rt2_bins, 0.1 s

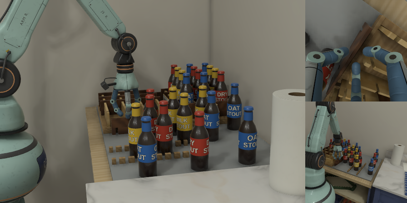R 397 91 88, 0 0 -100, 1 100 0, 31, tips 0 -24 146, 20 11 147, -20 11 147. Base. Camera 226 -1387 511, 17 95 -25, 98 -18 -3

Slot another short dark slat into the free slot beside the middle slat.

0 128 128 123 128 128 128 197 128 128 128 128 128 128 128 128 128 128 128 128
